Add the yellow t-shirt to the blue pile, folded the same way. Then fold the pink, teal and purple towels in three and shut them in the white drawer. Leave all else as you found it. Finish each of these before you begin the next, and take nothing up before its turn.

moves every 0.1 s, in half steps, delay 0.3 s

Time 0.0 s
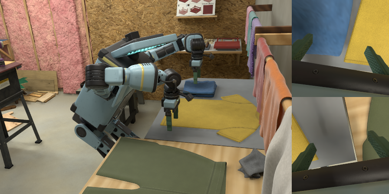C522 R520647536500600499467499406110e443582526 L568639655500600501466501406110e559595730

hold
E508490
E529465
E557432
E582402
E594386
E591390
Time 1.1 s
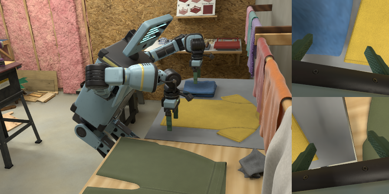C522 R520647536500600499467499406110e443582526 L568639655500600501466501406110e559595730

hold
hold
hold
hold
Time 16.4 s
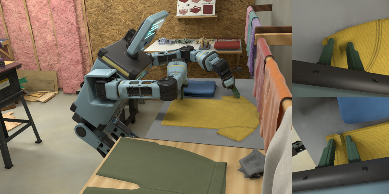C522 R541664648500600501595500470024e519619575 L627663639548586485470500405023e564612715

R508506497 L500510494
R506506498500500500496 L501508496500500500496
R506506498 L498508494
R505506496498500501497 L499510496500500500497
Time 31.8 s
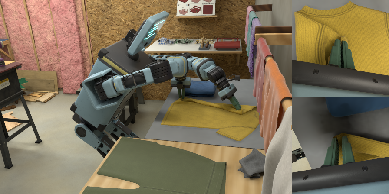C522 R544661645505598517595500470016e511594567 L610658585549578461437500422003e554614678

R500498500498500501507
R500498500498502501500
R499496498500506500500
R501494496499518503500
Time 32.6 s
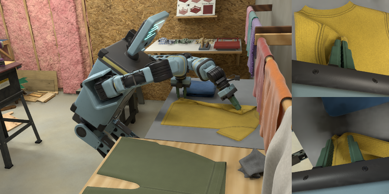C522 R544660645505599514591501458030e510592568 L610658585549578461437500422003e554614678

R499472496497534503503
R497474497495534504500
R497480497495534504500e499492509
R497486497497532503500e501500504
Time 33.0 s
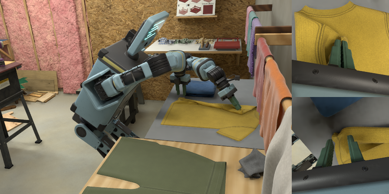C522 R543654644506599510578501438033e508586570 L610658585549578461437500422003e554614678

R497492497497534503500e501500504
R497494497499534503500e499496504
R496496499499534503500e503504501
R495496498499534503500e506512498
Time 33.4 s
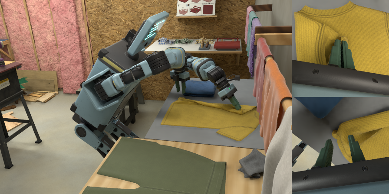C522 R543651644505600505557501418033e508584572 L610658585549578461437500422003e554614678

R497496499499532503500
R497496497499532503500
R496496499499532503500
R496498499499532503500
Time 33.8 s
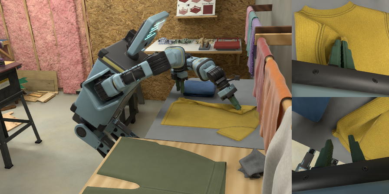C522 R542650643505600503538501407033e509585572 L610658585549578461437500422003e554614678

R497498499499530503500e502504499
R497498499499530503500e505512496
R497498499501528502500
R496498499501526502500
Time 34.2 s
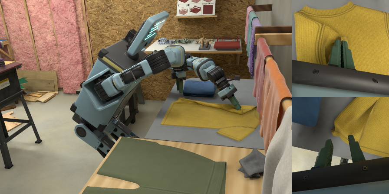C522 R541649643503600501515501401033e509584573 L610658585549578461437500422003e554614678

R495500498499526503500
R496500499499526503500
R497498499499524503500
R497498499501520502500
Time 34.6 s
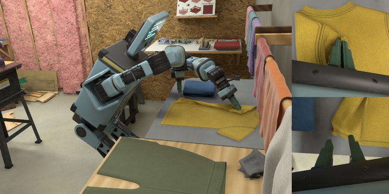C522 R540649643501600500494501400033e509585573 L610658585549578461437500422003e554614678

R497500499500518500500
R497500499498518501500
R498500501499514503500e503504501
hold
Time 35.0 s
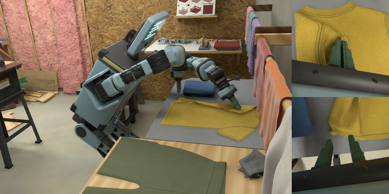C522 R540649642500600500476500403033e508584573 L610658585549578461437500422003e554614678

hold
hold
hold
hold
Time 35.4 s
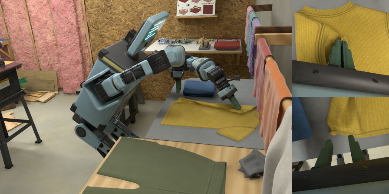C522 R539649642499600500471499404033e509584573 L610658585549578461437500422003e554614678

R508524504500510500500
R515546505501522497503
R517556507501526497500
R517550505502524499500
R510530503500514500500
R503510501
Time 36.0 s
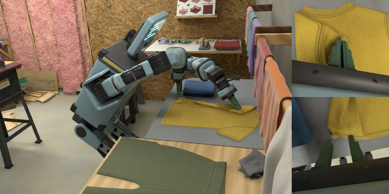C522 R542657644500600500459500409036e511587575 L610658585549578461437500422003e554614678

hold
R500500500
hold
hold
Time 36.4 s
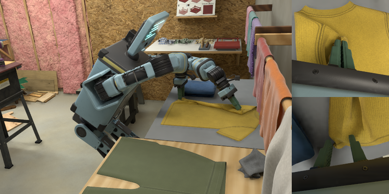C522 R543661644500600500454500411036e512589576 L610658585549578461437500422003e554614678

hold
hold
R500498500
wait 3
R500506500
R500514500
R500520500
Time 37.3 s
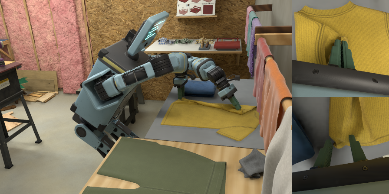C522 R543660644500600500454500411036e512589576 L610658585549578461437500422003e554614678

R500520500
R500516500
R500510500
hold
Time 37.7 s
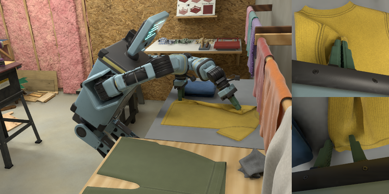C522 R543664644500600500454500411036e513591576 L610658585549578461437500422003e554614678

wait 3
R500506500502500499494
R499506498
hold
hold
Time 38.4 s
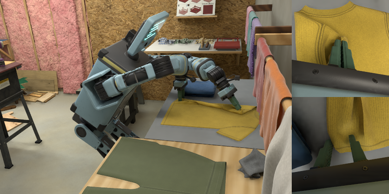C522 R543664644500600500454500411031e513591576 L610658585549578461437500422003e554614678

R499506498500500500496
hold
hold
hold
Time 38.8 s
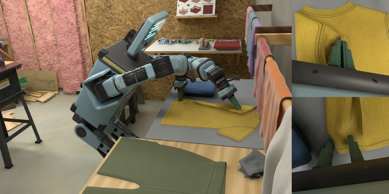C522 R543664644500600500454500411027e513591575 L610658585549578461437500422003e554614678

R501504497500500500496
R501506497
R501506497
hold
R499506498500500500495
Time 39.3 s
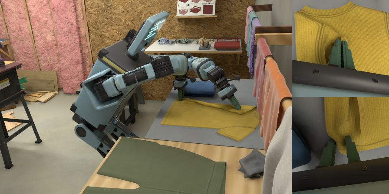C522 R543664643500600500454500411022e513591575 L610658585549578461437500422003e554614678

hold
R499506498
hold
R499506498500500500496
hold
R501504497
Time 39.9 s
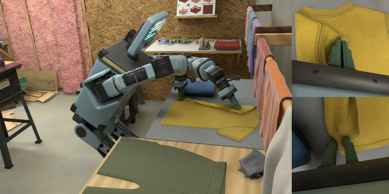C522 R543664643500600500454500411017e513591575 L610658585549578461437500422003e554614678

R501506497
R499506498500500500496
hold
R499506498
hold
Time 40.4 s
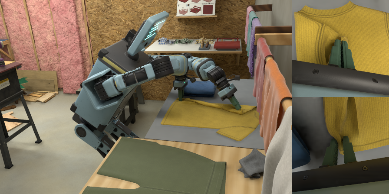C522 R543664643500600500454500411009e512591575 L610658585549578461437500422003e554614678

R499506498500500500497
hold
R499506498500500500503
hold
R499506498501500502495
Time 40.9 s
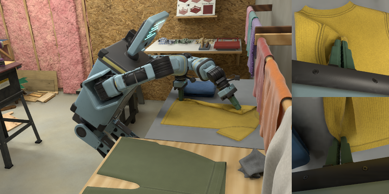C522 R543664643501600500453500411005e512591574 L610658585549578461437500422003e554614678

R499506496
hold
hold
hold
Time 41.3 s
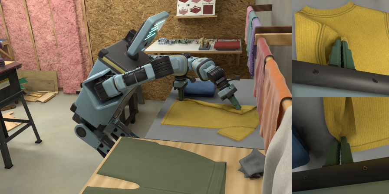C522 R543664642500600500453500412004e512591574 L610658585549578461437500422003e554614678

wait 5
R495492498
R490482495
R487474494
R484470491501498497500
R483474487505494496500
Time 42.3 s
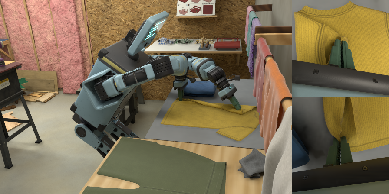C522 R542663642500600500453500412004e512590573 L610658585549578461437500422003e554614678

R481478483509488497500
R480482480513486495500
R481486475513486495500
R482492474511488496500
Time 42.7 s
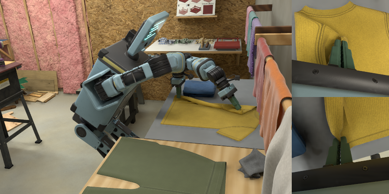C522 R538657639502600504458504410004e508588567 L610658585549578460437500422003e554614678

R485496476508490497500
R491498486504494499500
hold
R500500500
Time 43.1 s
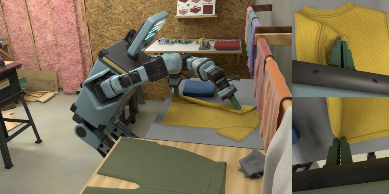C522 R535655634505599512465513407004e503589557 L610658585549578460437500422003e554614678

hold
hold
R500500500502500499500
Re496492501
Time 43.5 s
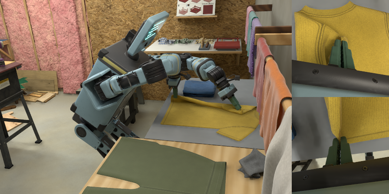C522 R534655633505599513467513407004e503590556 L610658585549578461437500422003e554614678

R499500496504498499500
R494500489509498497500
R491502482518496496500
R491504480521496495500
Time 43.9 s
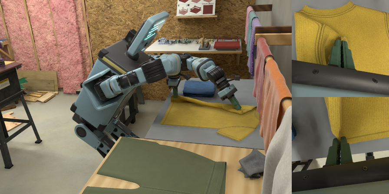C522 R534654633505599514467515407004e502589555 L610658585549578460437500422003e554614678

R490504478523496494500
R488506477525496493500
R488510477525496493500
R490514478523498494500
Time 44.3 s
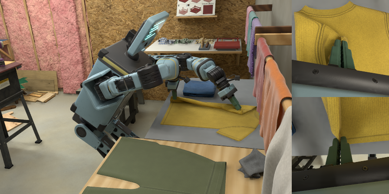C522 R532655629509596528470530409004e495595544 L610658585549578460437500422003e554614678

R492514484519498493500
R493514487517498494500
R495510491511498496500
R496506495
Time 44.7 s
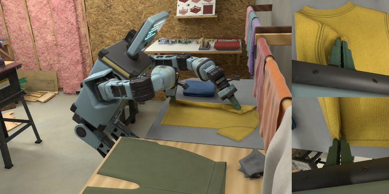C522 R529658624514588545475547415004e486604533 L610658585549578460437500422003e554614678

hold
hold
hold
hold
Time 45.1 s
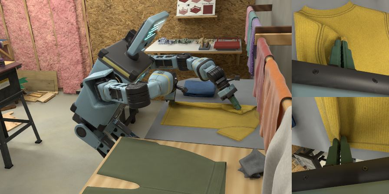C522 R529659623514586548476550417004e483607530 L610658585549578461437500422003e554614678

hold
R503500501
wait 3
L500502500500500500505
R500500500500500500510 L500502500500500500510
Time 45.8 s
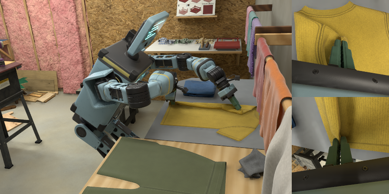C522 R529659623514587548476550417004e483607530 L610658585549578461437500422003e554614678

R499498498500500500505 L500504500
R497498499500500500504 L499502498500500500508
R497498497 L499502498
R498498494500500500508 L499502496500500500505
R499498492 L498502494
